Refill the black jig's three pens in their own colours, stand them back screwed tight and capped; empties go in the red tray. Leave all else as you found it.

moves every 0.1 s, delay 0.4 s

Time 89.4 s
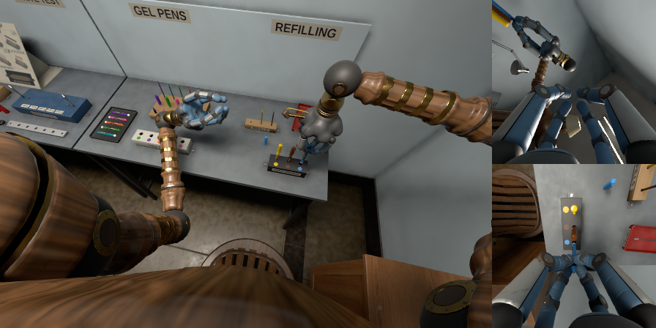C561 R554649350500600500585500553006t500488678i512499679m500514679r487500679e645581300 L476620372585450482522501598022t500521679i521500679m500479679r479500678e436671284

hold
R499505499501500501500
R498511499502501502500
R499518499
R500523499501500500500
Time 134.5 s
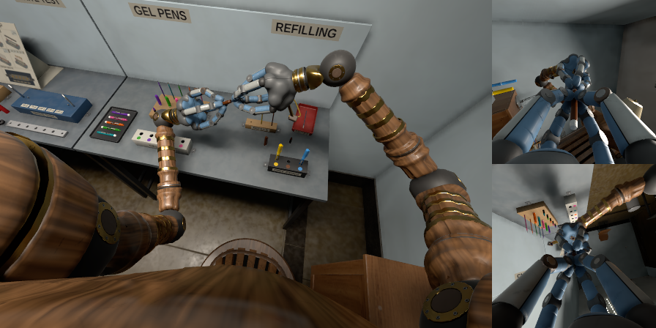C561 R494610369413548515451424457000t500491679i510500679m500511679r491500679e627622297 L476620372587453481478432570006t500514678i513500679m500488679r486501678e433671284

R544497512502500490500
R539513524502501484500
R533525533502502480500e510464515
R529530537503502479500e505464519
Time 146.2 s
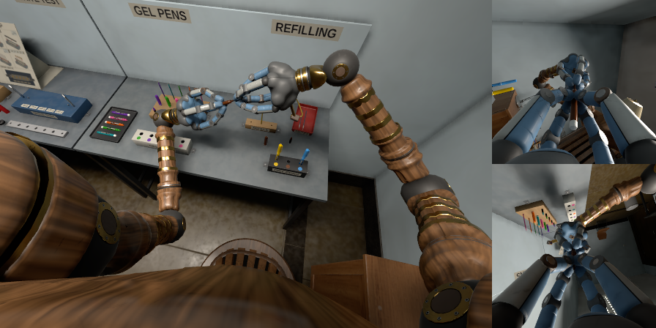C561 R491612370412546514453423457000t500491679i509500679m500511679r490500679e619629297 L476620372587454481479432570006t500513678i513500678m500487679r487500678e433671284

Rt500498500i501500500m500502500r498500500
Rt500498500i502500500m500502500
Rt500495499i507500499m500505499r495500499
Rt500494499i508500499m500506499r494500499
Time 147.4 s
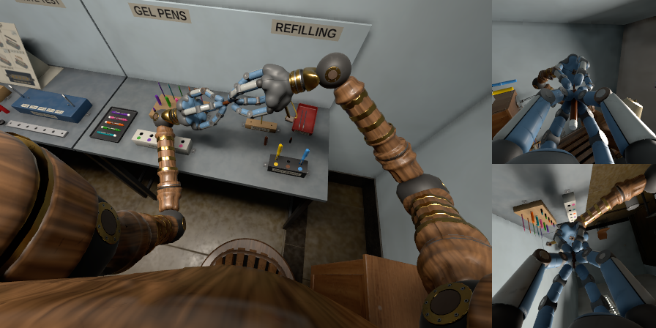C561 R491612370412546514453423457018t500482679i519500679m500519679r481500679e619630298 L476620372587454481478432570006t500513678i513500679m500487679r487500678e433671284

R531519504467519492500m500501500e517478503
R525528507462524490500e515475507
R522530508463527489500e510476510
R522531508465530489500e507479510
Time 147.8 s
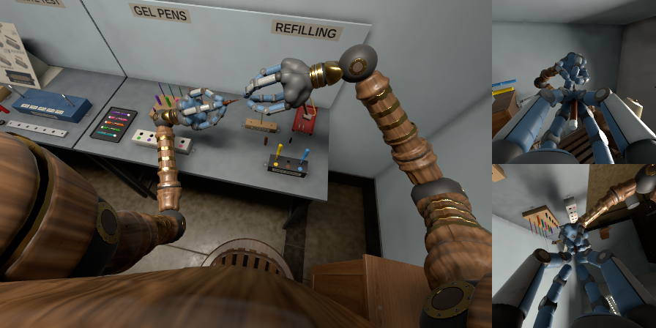C561 R506609369416551515447420473020t500480679i520500679m500519679r480500679e627625294 L476620372587454481479432570006t500513678i513500679m500487679r487500678e432671284

R522531508466532488500
R522531508468535487500
R522532509471537487500
R522532508473539487500
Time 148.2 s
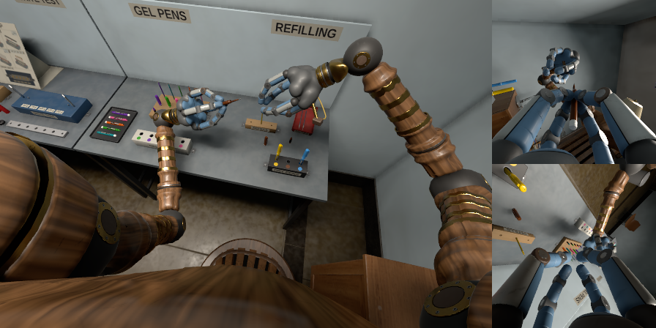C561 R517623373430571512439433541021t500480679i521500679m500520679r480500679e633616296 L476620372587454481479432570006t500513678i513500679m500487679r487500678e432671284

R522532508475540487500e491495513
R522532508478541486500
R522532508481543485500
R522532509484544485500
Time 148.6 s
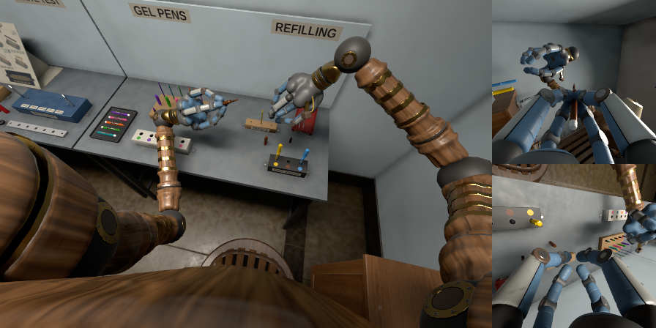C561 R528638377451587508469474592021t500480679i521500679m500520679r480500679e633610301 L476620372587454482479432570006t500513678i513500679m500487679r487500678e432671284

R521532509487545485500e487497513
R521533508490544484500e486499513
R519537507493540485500e484506510
R515539505496533488500e484511506
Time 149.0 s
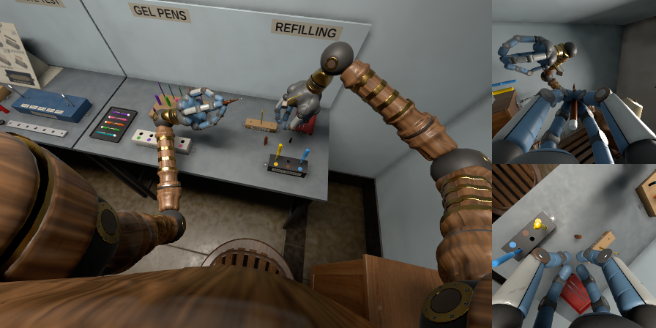C561 R539653381475597504531504595021t500480679i521500679m500520679r480500679e628609306 L476620372587454481479432570006t500513678i513500679m500487679r487500678e432671284

R509530503499520493500e489510502
R503519500500508497500
R500509498
hold
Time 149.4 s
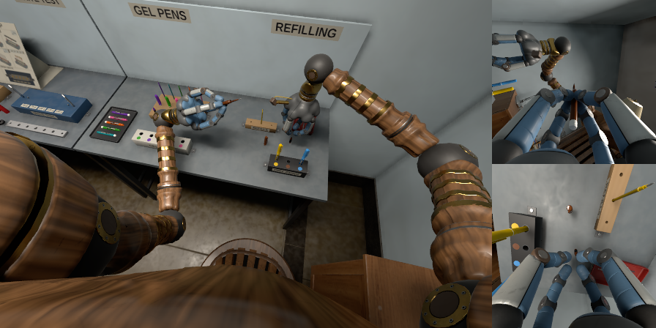C561 R548670384497600500581502559021t500480679i521500679m500520679r480500679e622611310 L476620372587454482479432570006t500513678i513500679m500487679r487500678e433671284

R500499499
hold
hold
R500500499
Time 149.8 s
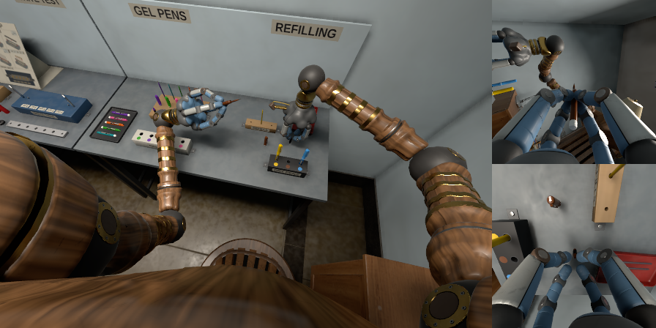C561 R549676384500600500585500553021t500480679i521500679m500520679r480500679e620614309 L476620372587454481479432570006t500513678i513500679m500487679r487500678e432671284

R500504499
R500510499 Lt499493497i489501494m500511494r510501495
R500516500
R499520500
R499517499
R500511499t500502500i497500500m500497500r503500500e498502500
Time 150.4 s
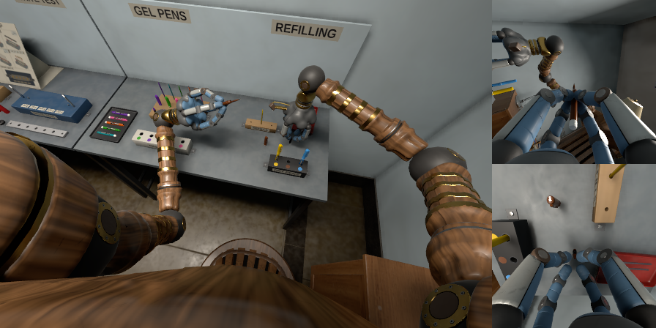C561 R549677385500600500585500553021t500480679i521500679m500520679r480500679e620615309 L476620372587454481479432570006t500513678i513500678m500487679r487500678e432671284

R500505499t500505500i495500500m500495500r505500500
R500501499i494500500m500495500r505500500
Rt500505500i494500500m500494500r505500500
Rt500505500i494500500m500494500r505500500
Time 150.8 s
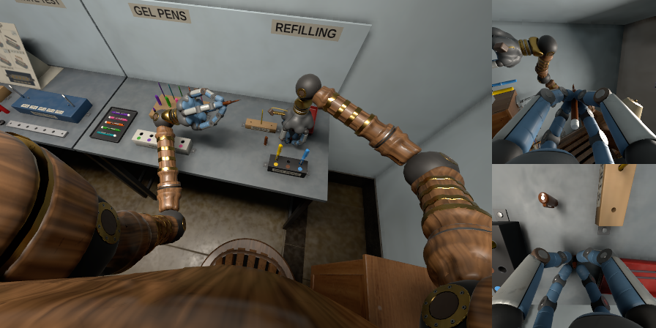C561 R549685385500600500585500553021t500480679i521500679m500520679r480500679e619618308 L476620372587454482479432570007t500513679i513500678m500488679r486501679e432671284

Rt500505500i494500499m500494499r506500499
Rt500501500i497500499m500497499r502500499
Rt500503497i493500496m500493496r506500496
R500498499t500505496i492500494m500491494r508500495
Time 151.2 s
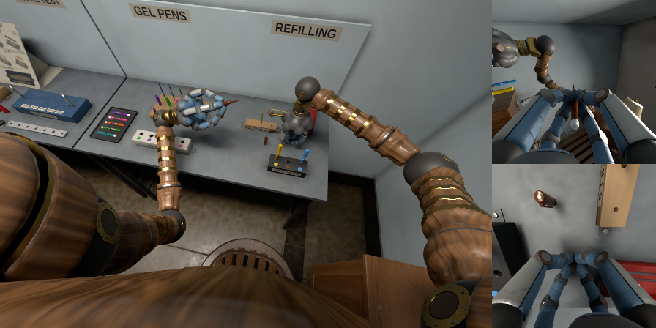C561 R549686385500600500585500553009t500486679i514500680m500514679r486500679e619618308 L476620372587454481479432570007t500513679i513500678m500488679r486501679e432671284

R500492499i492500495m500492495
R499482498500498501500i493501496m500493496r507500496
R495467496501491504500t500504498 Lt499492495r511500494
R489454494503483509500e513485500
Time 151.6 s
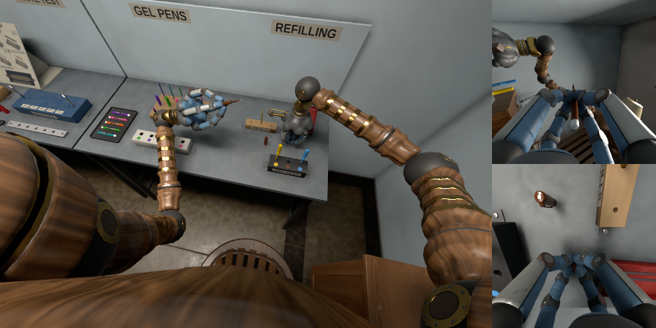C561 R549686385500600500585500553006t500487679i512499680m500512679r487500679e619618308 L476620372587454481479432570007t500513679i513500678m500488679r486501679e433671284

R482448490506472514500e517487495
R477448487509463518500e517494489
R474449485512460520500e516499486
R473449486515460520500
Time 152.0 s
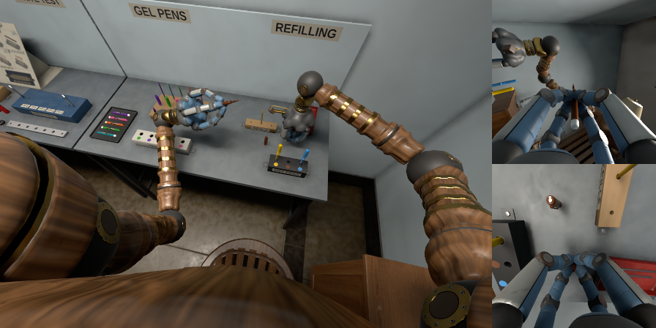C561 R547675384495600501579503561006t500487678i512500679m500512679r487500679e623614308 L476620372587453481479432570006t500513678i513500678m500487679r486501679e433671284

R473449486519461520500
R472449486522463519500
R472449486525465518500e502512488
R472449486528466518500e499515489
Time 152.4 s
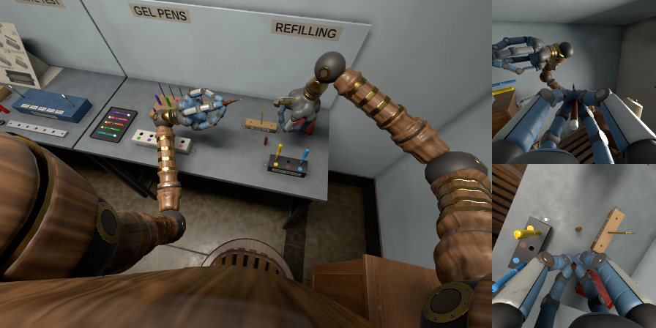C561 R535652379467594507534505594006t500487679i512500679m500512679r487500679e630612302 L476620372587454481479432570006t500513678i513500678m500487679r486500679e432671284

R472449486531468518500e495520489
R471451486532471518500i493499497e490523491
R468457488532476516500e485523495
R466467491529481514500e482523498
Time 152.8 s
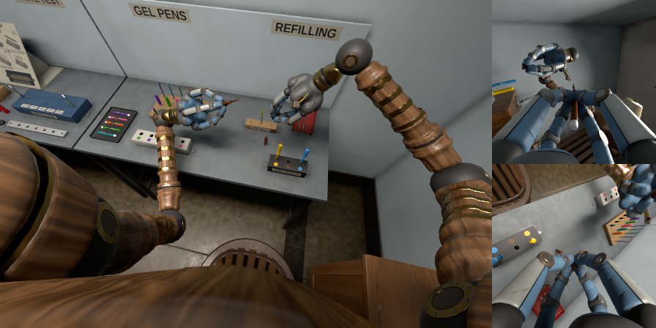C561 R521626373436576512477466591006t500487679i512500679m500512679r487500679e631617297 L476620372587454481479432570006t500513678i513500678m500487679r486500679e432671284

R471484495518489509500
R479498499508496505500
R489502500
hold
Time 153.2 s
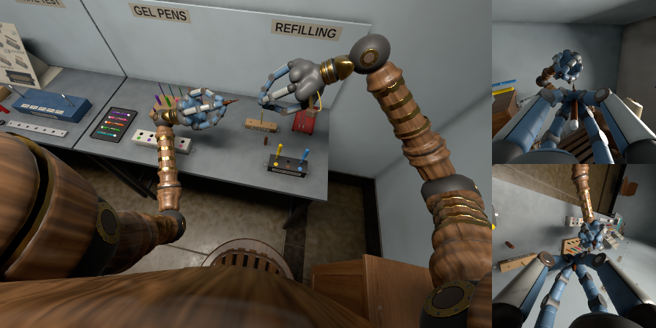C561 R508608368418555514461428557006t500487679i512499679m500512679r487500679e626625295 L476620372587454481479432570006t500513678i513500678m500487679r486500679e432671284

R500499499
hold
R499500499502499500500
R498501499511493499500
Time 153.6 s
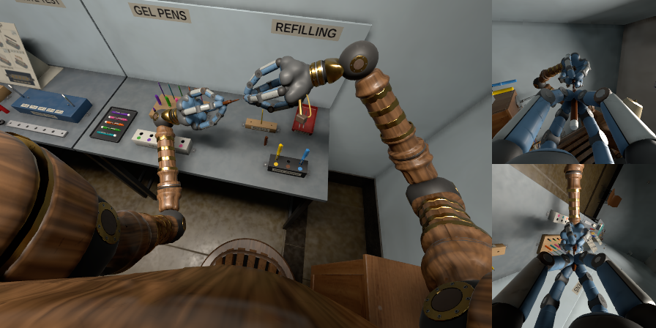C561 R501606368414548514462419545006t500487679i512499679m500512679r487500679e623629295 L476620372587454481479432570006t500513678i513500678m500487679r486500679e433671284

R496502500521487499500
R493503500528483497500e495501503
R491503499533482495500e497498505
R491504500535482494500e496498505
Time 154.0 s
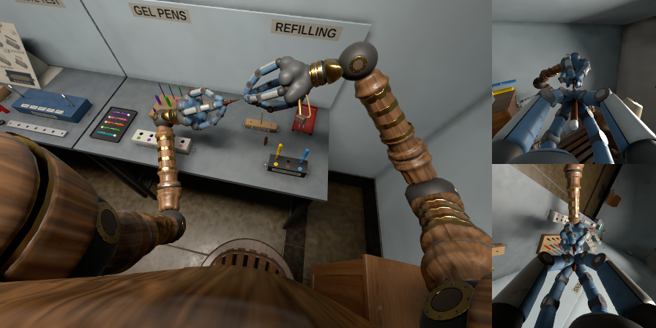C561 R501607368413548514461418542006t500487679i512499679m500512679r487500679e622629295 L476620372587454481479432570006t500513678i513500678m500487679r486500679e432671284

R491504500535481494500e495499505
R493503500535481494500e496498505
R495503499535482494500e498498504
R497501498535482494500
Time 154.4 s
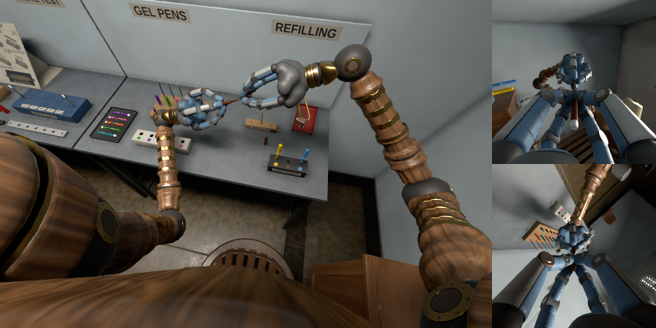C561 R498608369413547513452413491006t500487679i512499679m500512679r487500679e621630296 L476620372587454481479432570006t500513678i513500678m500487679r486500679e432671284

R498500497534482494500
R499501498534482494500t500505497i492500496m500494497r506500497
R499501500535481494500e502497501
R499500501535481494500
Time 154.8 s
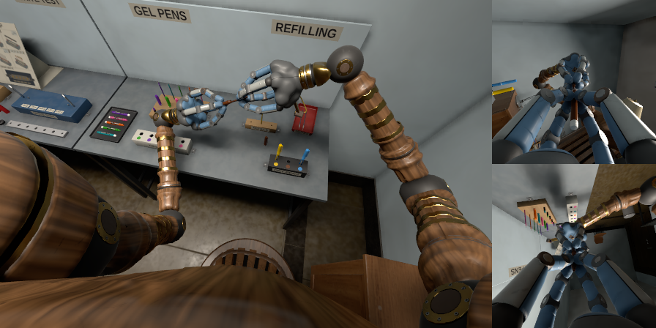C561 R495610369413548513456438436006t500487679i512499679m500512679r487500679e620629297 L476620372587454482479432570006t500513678i513500678m500487679r486500679e433671284

R499499501535481494500
R498500499535481494500
R496501498534482494500e501499500
R495501498530484495500e501498501
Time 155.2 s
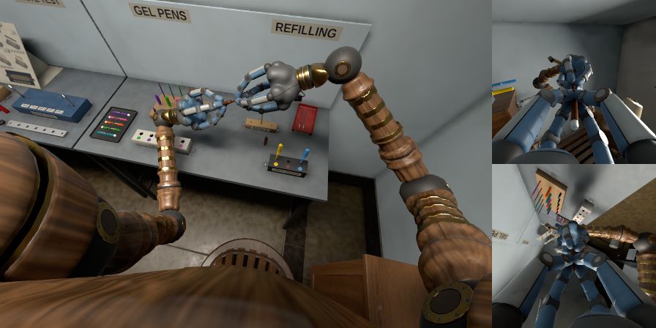C561 R494610369414549514476485404006t500487678i512499679m500512679r487500679e620628298 L476620372587454481479432570006t500513678i513500678m500487679r486500679e432671284

R496501498525487496500e500499501
R498500499514493498500 Lt499493496m499510495r512500493
R499499499504498500500
hold
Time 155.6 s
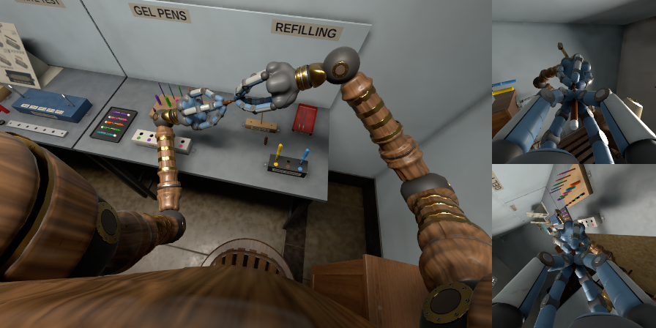C561 R493611369414549516508542409006t500487678i512499679m500512679r487500679e621628298 L476620372587454481479432570006t500513678i513500678m500487679r486500679e433671284

R500499499500500500500
R500499499499500500500 L500499499502499499500
R498500499491503501500 L500499499511494498500
R497501500482507502500 L500499499520489497500
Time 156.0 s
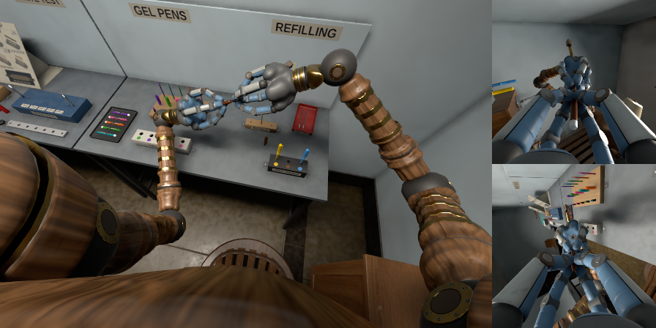C561 R492611369414549516514553416006t500487678i512499679m500512679r487500679e621628298 L476620372587454481479432570007t500513678i513500678m500487679r487500678e432671284

R497500500477511503500 L500499499524486496500
R498500500474514504500 L500499498525486496500
R499500499473515505500e498501500 L500499498524486496500
R499500498473515505500 L500499499524486496500
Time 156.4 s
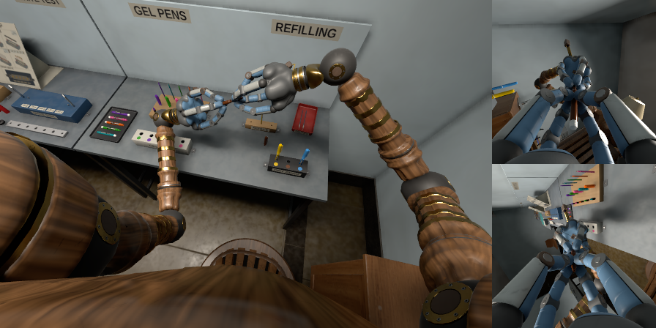C561 R491611370414549513509541409006t500487678i512499679m500512679r487500679e619627300 L476620372587454482471423556007t500513678i513500678m500487679r487500678e433671284

R500500498473515504500 L501499499525487496500
R499500499473515504500 L501499499525487496500
R499499499474515505500 L500500499524486496500
R499499499474515505500e499502500 L500500498524486496500
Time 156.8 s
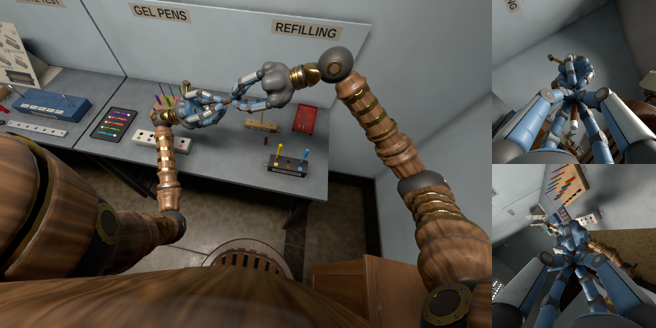C561 R491612370414549513489506401006t500487678i512499679m500512679r487500679e618628300 L476620372588455484458412521007t500513678i513500678m500487679r487500678e433671283

R500499499476513504500 L500499498525487496500
R500499499481511503500 L500498499523488496500
R500499499490506501500 L500499499514492497500
R500500499497502500500
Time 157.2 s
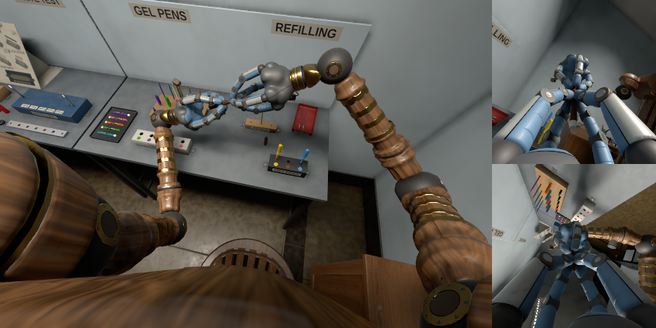C561 R490612370413548513468464412006t500487678i512499679m500512679r487500679e617630299 L476620372588455485453414478006t500513678i513500678m500487679r487500678e434672282

hold
R500499498
R500499498498501501500 L501499499502499500500
R500499499487507502500 L501499499513493498500
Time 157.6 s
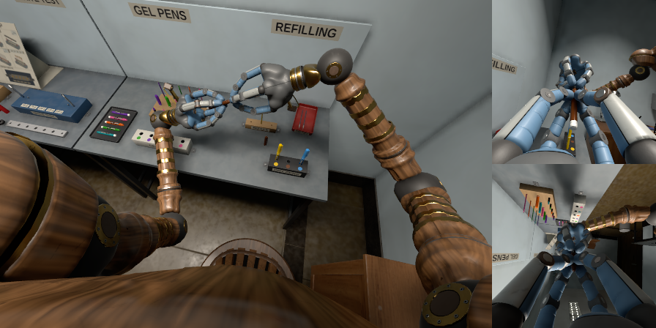C561 R490612370413548513459444428006t500487678i512499679m500512679r487500679e617630299 L476620372588455486455427450007t500513678i513500678m500487679r487500678e434672281

R500499499476513504500 L500499498525486496500
R500500499467518505500e498502499 L500499498533482495500
R500500499462521506500 L500499499538479494500
R500499499461522506500 L500499499540478494500
